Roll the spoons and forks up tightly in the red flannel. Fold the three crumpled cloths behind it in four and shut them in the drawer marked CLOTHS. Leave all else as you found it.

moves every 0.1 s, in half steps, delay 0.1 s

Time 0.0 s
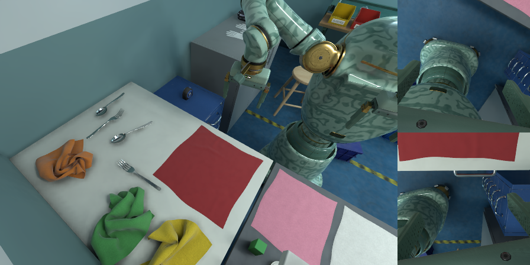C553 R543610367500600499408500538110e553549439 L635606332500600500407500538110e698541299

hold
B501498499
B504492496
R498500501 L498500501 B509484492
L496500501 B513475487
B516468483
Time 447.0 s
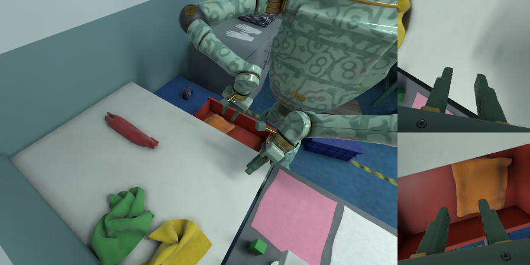C553 R539644382488599508419486557039e497568426 L548641316444578471537555575030e630558302

hold
hold
R488488484493500501500 L498494497504494499500
R471476466487500500500 L493488491510490497503
R457464448480500500500 L489484486515488493500
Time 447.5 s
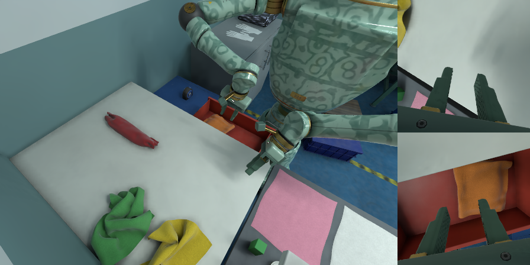C553 R537643379489599505419488558039e496567428 L548641316446579471535553577031e630557302

R447458435477500500500 L488482481519484492500
R438458427476498501500 L487480480521482494500
R436466423475498504500 L487480480520482497500
R434476422478498507500 L486482478519482498500
R435486419480498510500 L484484477519482498503
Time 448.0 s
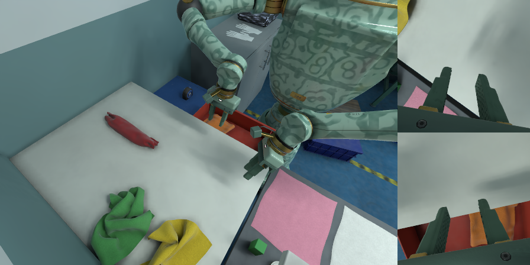C553 R521633361488598485419499558039e495563433 L545636311453586478525537590033e629552303

R435494419481500512500 L483488478518482501500
R435498419481500512500 L482492481517482502500
R436500418481500512500 L482492481515484503500e492500503
R435502416481500512500 L481490482514484505500
R435504419483500513500 L480492480512484503500
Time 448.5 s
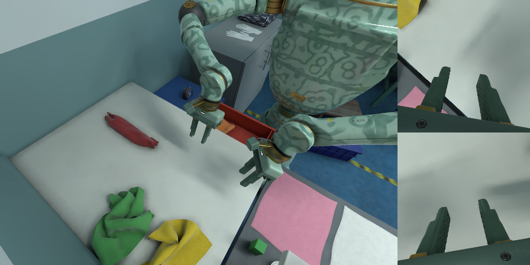C553 R504632339479593470419500558039e497565426 L540633305455588484509522597036e627551303

R437506419484500512500 L479494483511484504503
R445506429486498511500 L482496486509486505500
R453506440487498510500 L486496488508488507500
R466506456491500507500 L488498491505492504500
R477506467494500505500 L492498493504494502500
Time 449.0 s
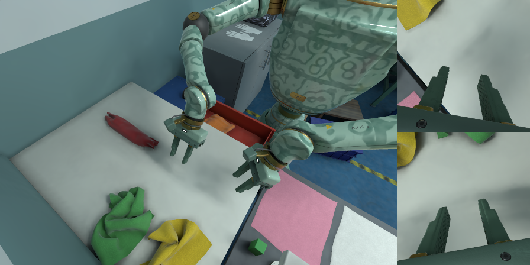C553 R489634321471586459418500558039e501570415 L535632301453587486496513599039e626553304

R488502481495500504500 L496498498
L499498498
L500498500498500501500
hold
hold
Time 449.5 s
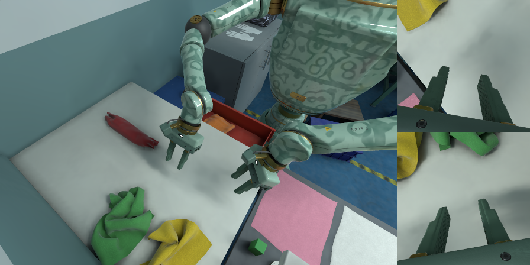C553 R486634317469585457418500558039e503571412 L534632300453587486494512599039e625554305

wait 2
L501498502
L501496502
R501498502e493500501 Le499500496
Re488504501 Le501504492
R500496500e487512503 Le501506489
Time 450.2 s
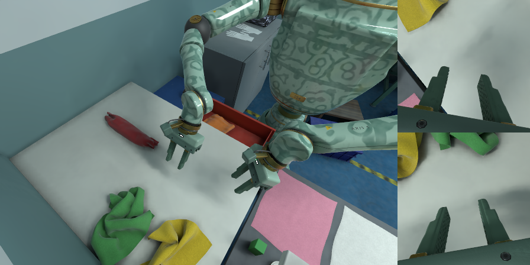C553 R487634318469585457418500558039e502571412 L534632300453587486494512599039e625554304

Re487514503 Le501506489
Re487516503 Le503510488
Re484520502 Le503510485
Re482522503 Le503512485
Re482524503 Le503512485
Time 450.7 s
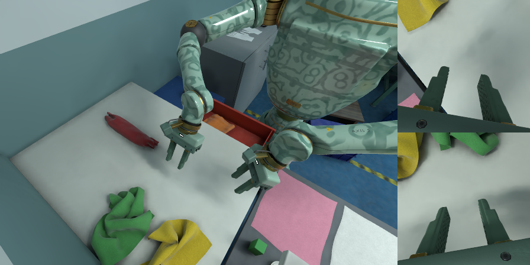C553 R487634317469585457418500558039e499575413 L534632300453587486494512599039e626556301

Re483522501 Le503512485
Re483524501 Le503514485
Re483524501 Le503514485
R502498499e483524498 Le502514486
Re483524498 Le502516486
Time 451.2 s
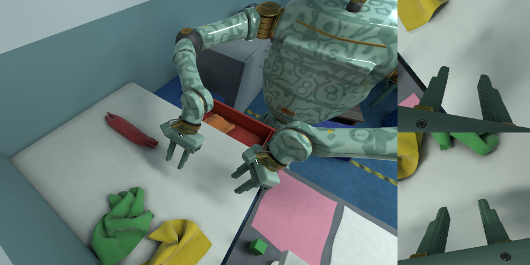C553 R486634317469585457418500558039e494582414 L534632300453587486494512599039e627560297

R503500500e483524498 Le502516486
Re486524498 L503500500e500516487
Re488520497 Le501514489
R500498500e490516497 Le499512493
R501502502e492514496 L501502502e498512494
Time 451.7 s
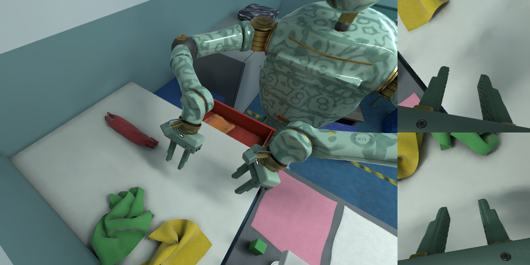C553 R487634317469585457418500558039e490588413 L534632300453587486494512599039e628564293

Re493512498 Le499508496
hold
R500500500
hold
hold
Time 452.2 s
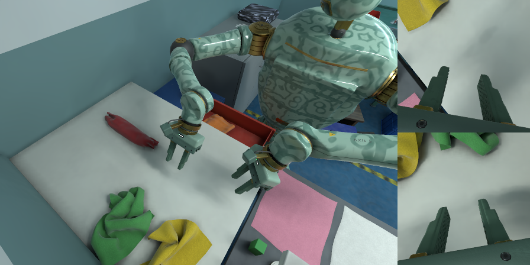C553 R487634317469585457418500558039e489590413 L534632300453587486494512599039e628565292

hold
hold
hold
R492506483498502501500
R481516462495502504500
R472524441492502506500
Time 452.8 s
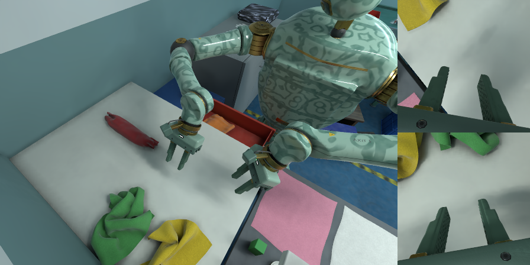C553 R486635316469584457419500558039e489591412 L534632300453587486494512599039e628565292

R466530427488504507500
R463530420486504508500
R463530420487504510497
R468526429487502510500
R472522441489502509500
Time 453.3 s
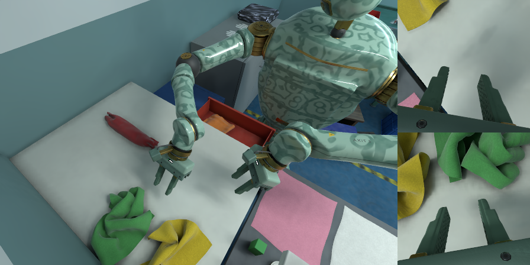C553 R477643297463579451421500561038e496597397 L534632300453587486494512599039e628565292

R478516456491502507500
R485512468494502505500
R492506483
hold
R501498502498500501500
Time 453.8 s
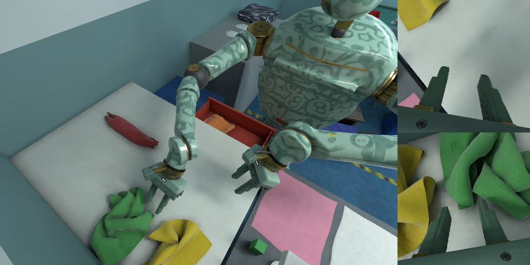C553 R472647287458574447422500562036e502601388 L534632300453587486494512599039e628565292

hold
hold
R497508492
R492518486
R492522483
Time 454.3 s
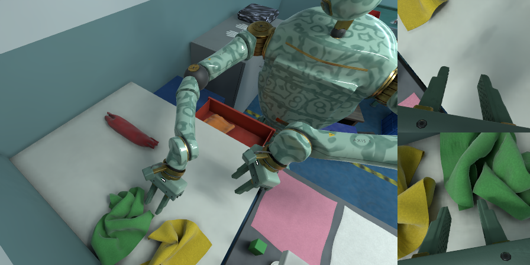C553 R472648286458573447422500562036e503601388 L534632300453587486494512599039e628565292

R491520485
R491520485
R492520486
R495512491
hold
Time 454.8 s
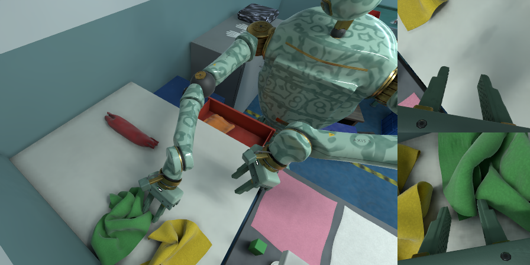C553 R469654282458574447422500562036e509603381 L534632300453587486494512599039e628565292

hold
hold
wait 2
R501498502500500500494
R500498503
R495498504500500500494
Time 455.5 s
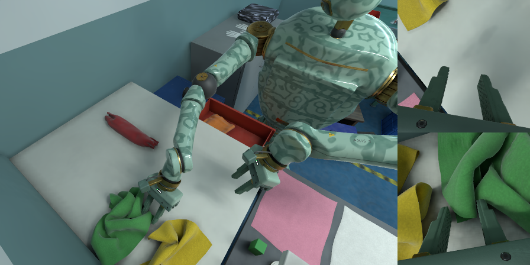C553 R469655281458573447422500562030e510603380 L534632300453587486494512599039e628565292

R494498505e489498506
R495498506500500500494e489498506
R496500505e492498506
R496498505498500501494
R496498505
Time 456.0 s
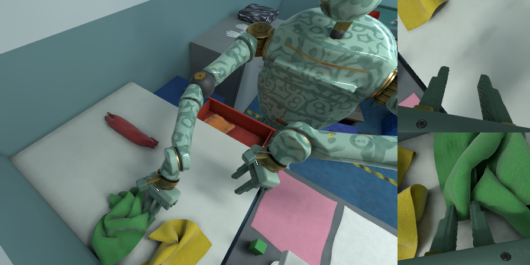C553 R467655282458573447422500562018e508603381 L534632300453587486494512599039e628565292

R494498505500500500496
R494500505
R496498505500500500497
R498498504
R498498504
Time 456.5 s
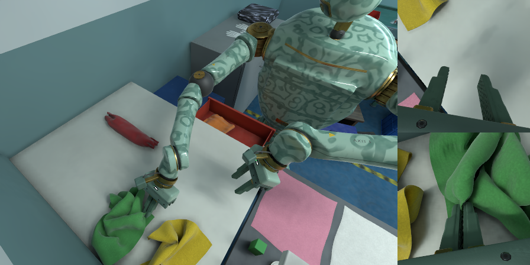C553 R466655283458573446422500562003e507603382 L534632300453587486494512599039e628565292

hold
hold
R500498500500500500504
hold
hold
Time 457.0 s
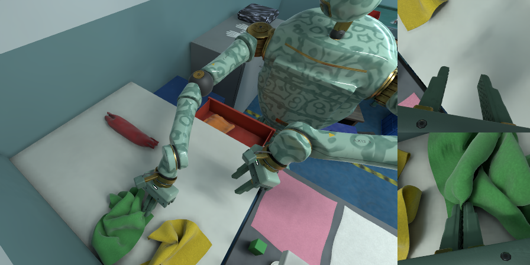C553 R465655284458573447422500562003e506603383 L534632300453587486494512599039e628565292

R503498500
hold
hold
hold
R501480504 L501496504
R502458509 L499494508502502503500
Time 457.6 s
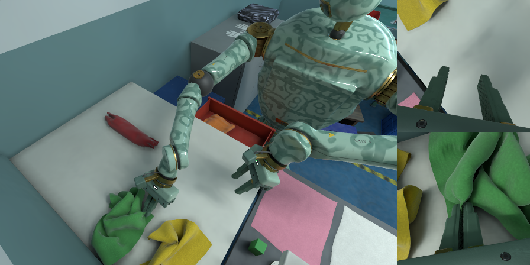C553 R466655284458573447422500562003e507603383 L534632300453587486494512599039e628565292

R501432512 L498490514503502508500
R503418513 L499488516503502510500
R499412516498502501500 L499488518503502513500
R496410518497502502500 L500490520504502515500
R493410518497502502500 L500490523504504515500
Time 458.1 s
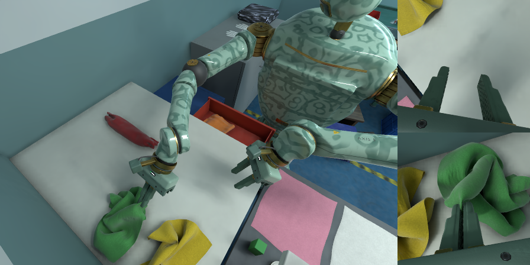C553 R466635287457572446422500563003e501596388 L533630304445583489495509599039e630566291

R495412519497502502500e483456521 L500488523503504518500
R496412521497504502500 L500488523503504518500
R497412522497504502500 L500488523503504518500
R497414522498504501500 L500490526503506518500
R498412524 L500490523505506516500
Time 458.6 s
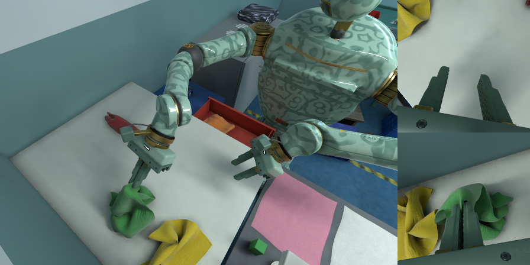C553 R464612292454569445424500565003e496586394 L533627310433574494497506600039e635568288

R502414526499502498500 L500488523505506516500
R505414529496500495500 L500488526505506516500
R506416531496500495500 L500490526503506518500
R506416531496498495500e494458522 L498490524503508518500
R507418532495498494500 L498488524503506518500
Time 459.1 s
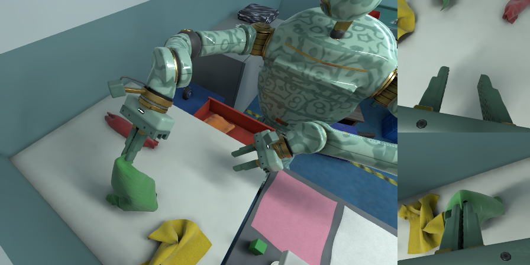C553 R465590299455569443424504565003e494576399 L533625316422563501502502600039e639574286

R510418535495498494500 L497488525502504516500
R511418537495498494500 L498488527502504516500
R511418537494498492500 L498486527502502519500
R515420536496498488500 L498488527502500519500
R515420539498498484500 L498488527502500519500
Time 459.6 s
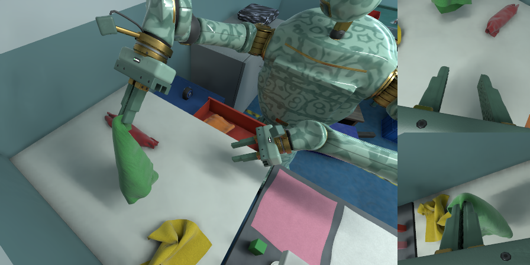C553 R467568309461569439423512563003e493567405 L532622322414550505506500600039e641583284

R516422541500498480500 L496486528502500519500
R520424542500498474500 L496486528502500519500
R523426546501496472500 L496486528500500520500e496542505
R526430550499496470500 L496484528502500522503
R531438557501498469500 L495484526503500523500
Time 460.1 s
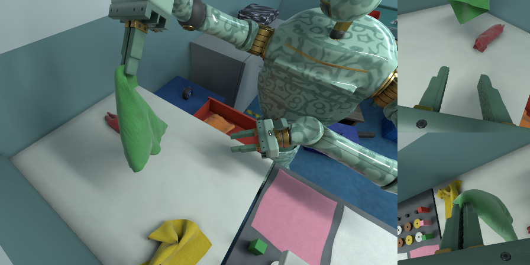C553 R472548320479576438426529561003e496555407 L531618329406535505506500600039e641595285

R533446563504498469500 L497486522501500524500
R533456558505498471500 L499486518500500523500
R530468552506498472500 L498488514502500519503
R526480540506500478500 L499492511501500514500
R518488529505500486500 L499494508500500510500
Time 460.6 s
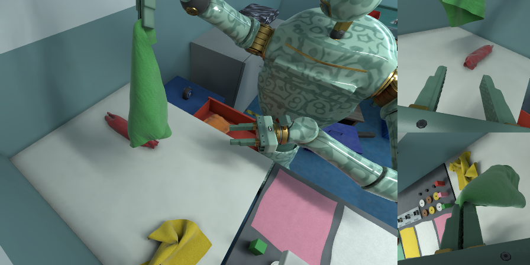C553 R480537335500580441435545561003e500546412 L530615334402517505506500600045e641609288

R509494515504500492500
hold
hold
hold
R501500502
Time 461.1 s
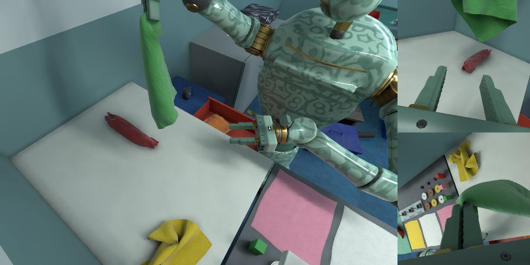C553 R482536337504582442437547562003e500544413 L530615335401514506506500600045e641612289

hold
hold
hold
hold
hold
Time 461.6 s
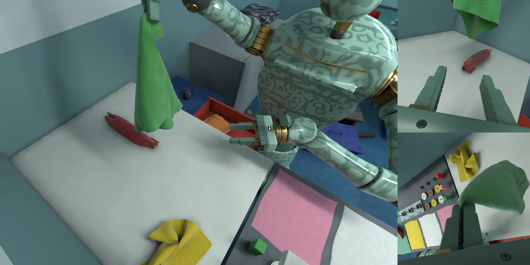C553 R482536337504582442437547562003e500545414 L530615335401514506506500600045e641612289

hold
hold
hold
hold
hold
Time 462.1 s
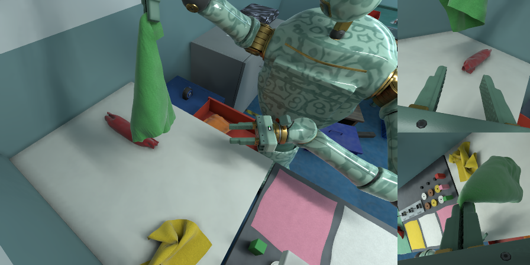C553 R482536337504582442437547562003e500545414 L530615335401514505506500600045e641612289

hold
hold
hold
hold
hold
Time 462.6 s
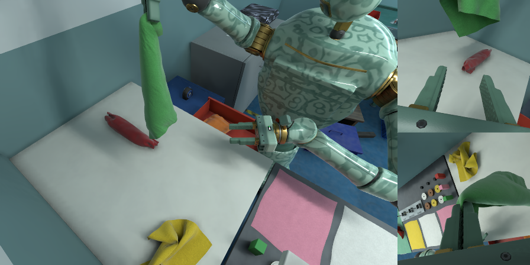C553 R482536337504582442437547562003e500545414 L530615335401514505506500600045e641612289

hold
hold
hold
hold
hold
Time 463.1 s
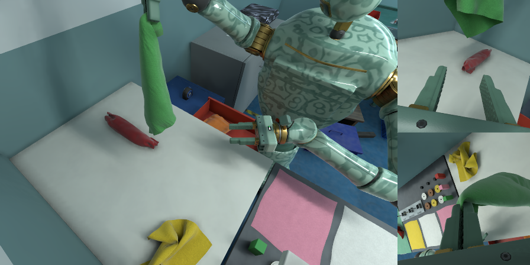C553 R482536337504582442437547562003e500545414 L530615335401514506506500600045e641612289

hold
hold
hold
hold
hold
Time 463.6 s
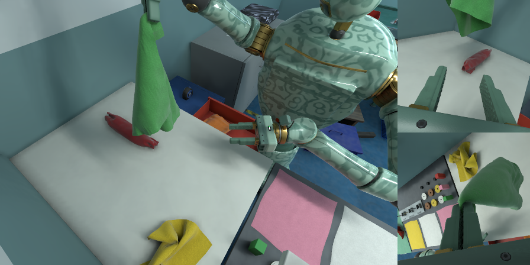C553 R482536337504582442437547562003e500545414 L530615335401514506506500600045e641612289

hold
hold
hold
hold
hold
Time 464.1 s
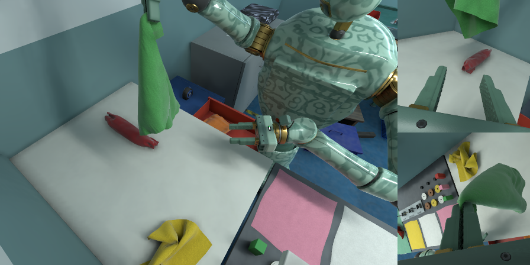C553 R482536337504582442437547562003e500545414 L530615335401514506506500600045e641612289

hold
hold
hold
hold
hold
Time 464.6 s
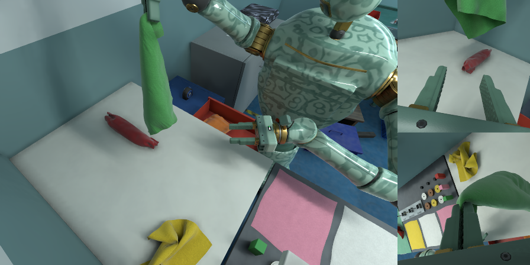C553 R482536337504582442437547562003e500545414 L530615335401514506506500600045e641612289

hold
hold
hold
hold
hold
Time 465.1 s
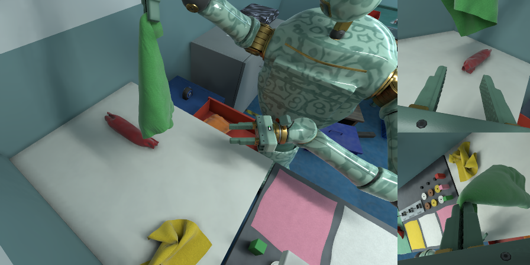C553 R482536337504582442437547562003e500545414 L530615335401514506506500600045e641612289

hold
hold
hold
hold
hold
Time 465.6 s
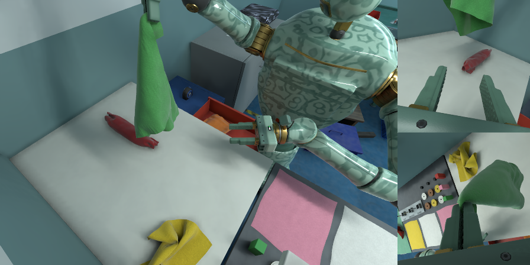C553 R482536337504582442437547562003e500545414 L530615335401514506506500600045e641612289

hold
hold
hold
hold
hold
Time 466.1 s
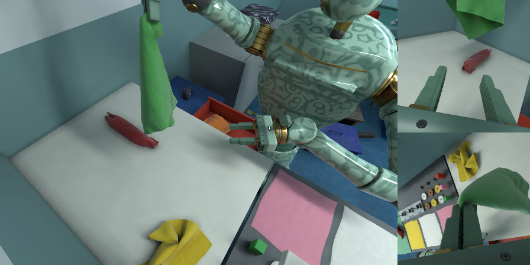C553 R482536337504582442437547562003e500545414 L530615335401514506506500600045e641612289

hold
hold
hold
hold
hold
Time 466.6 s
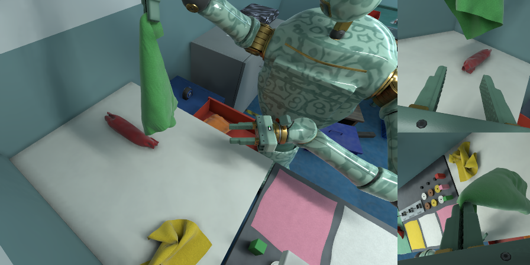C553 R482536337504582442437547562003e500545414 L530615335401514506506500600045e641612289

hold
hold
hold
hold
hold
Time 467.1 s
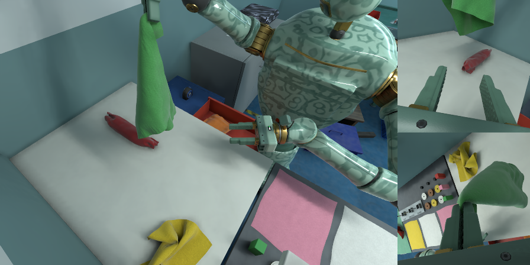C553 R482536337504582442437547562003e500545414 L530615335401514506506500600045e641612289

hold
hold
hold
hold
hold
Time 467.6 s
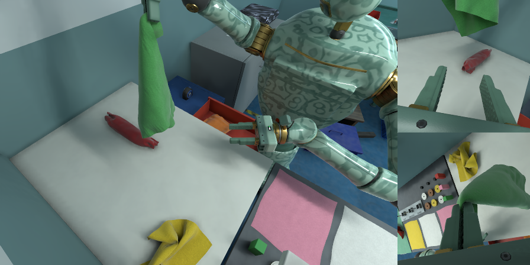C553 R482536337504582442437547562003e500545414 L530615335401514506506500600045e641612289

hold
hold
hold
hold
hold
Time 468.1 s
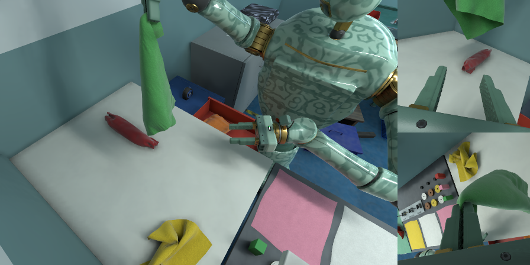C553 R482536337504582442437547562003e500545414 L530615335401514506506500600045e641612289

hold
hold
hold
hold
hold
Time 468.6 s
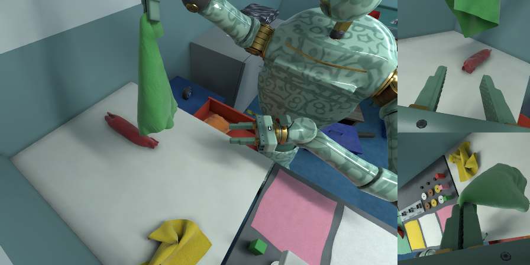C553 R482536337504582442437547562003e500545414 L530615335401514506506500600045e641612289

hold
hold
hold
hold
hold
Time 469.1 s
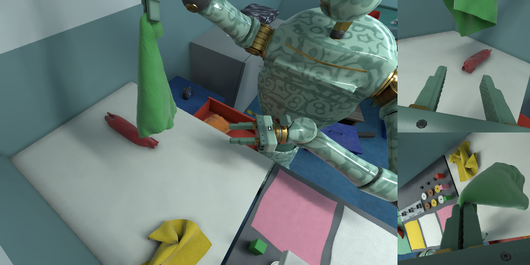C553 R482536337504582442437547562003e500545414 L530615335401514506506500600045e641612289

hold
hold
hold
hold
hold
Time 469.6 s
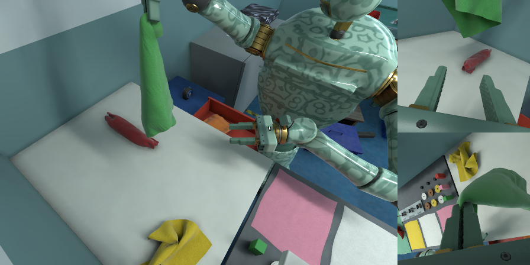C553 R482536337504582442437547562003e500545414 L530615335401514506506500600045e641612289

hold
hold
hold
hold
hold
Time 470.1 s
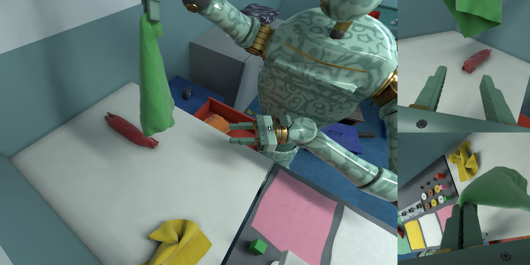C553 R482536337504582442437547562003e500545414 L530615335401514506506500600045e641612289

hold
hold
hold
hold
hold
R503500500497504500500 L500488500500500503500
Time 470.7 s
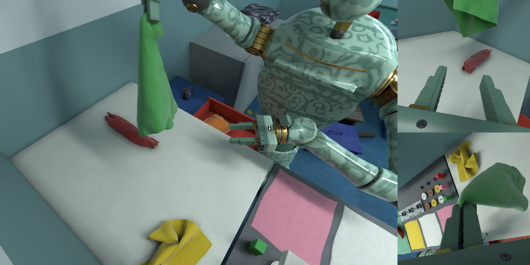C553 R482536337504582442437547562003e500545414 L530615335401514506506500600045e641612289

R504504502497510500500 L498474501501498504496
R505506504499514498500 L494462502501496507500
R505508504499516498500 L491454505499494508500
R505508504498518497500 L490450503500494510500e480488503
R505508504498520497500 L489448506500494510496
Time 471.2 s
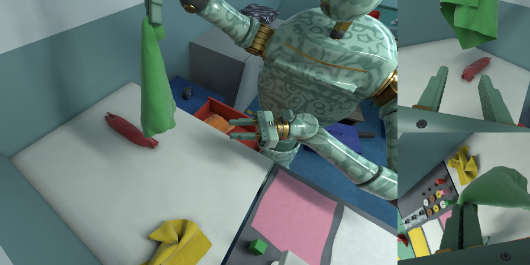C553 R483537337499581441443548567003e498546417 L528608335400509503503500600041e639611289

R505508504498520497500 L488450504501494507500
R504508502499520498500 L488450504501494507500
R504508502499520498500 L486452505501494507500
R507508502498520497500 L486450505499494508496
R505510504498518497500 L485452507499494506500e469480506
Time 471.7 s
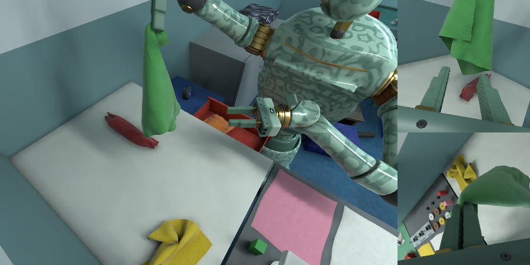C553 R484540338490580441458551575003e496548421 L525595336400502498498500600037e632608291

R505508504497518500500 L485452507499492506500e468478507
R505508504497520500500 L483452508499492506500e466480511
R505508504499520498500 L481450508499494506497e466482511
R505508504499520498500 L479452509499494506500e465480514
R504508502497520500500 L477454510499494506500e464480515
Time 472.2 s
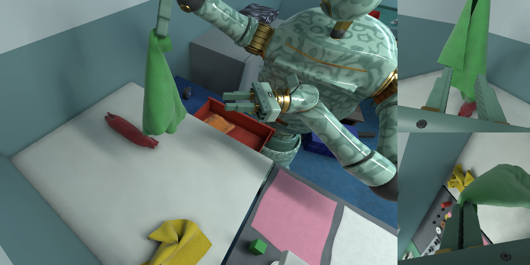C553 R485542338481579441473553580003e495548424 L520582338400497492492500600030e624603293

R507508502496520498500 L477452510499492506500e463478518
R505508504496518498500 L477454510499492506500e462478519
R505506504497516500500 L477458510499494506500
R504506502498514501500 L481464508500494503500
R506504501500512500500 L486472505
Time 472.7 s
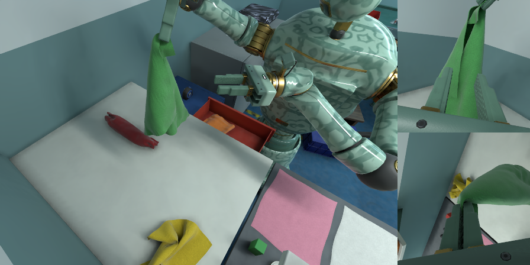C553 R486545339471577443487555582003e495548426 L514570340401492486486500599030e614597298

R504502502499508498500 L492482506500498503500
L495490504
hold
hold
hold
